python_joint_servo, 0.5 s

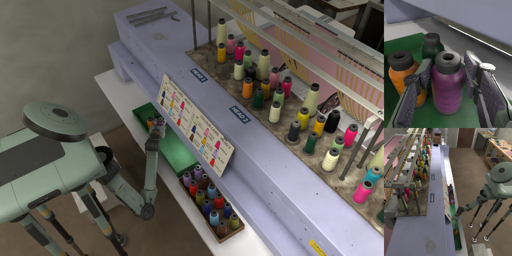R joints 66 22 -90 139 -141 60 -5, 653 274 101, 57 78 -26, 81 -59 0, 46. Torso joints 609. Base. Camera 188 -1024 1561, 31 59 -75, 85 -53 -7
arm.servo_j([1.147, 0.387, -1.567, 2.433, -2.463, 1.053, -0.087])
arm.gripper.move(0.046)
torso.move(0.609)
base.move(0.000, 0.000, 0.000)

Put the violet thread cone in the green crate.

arm.servo_j([1.047, 0.358, -1.524, 2.374, -2.556, 1.020, -0.065])
arm.gripper.move(0.057)
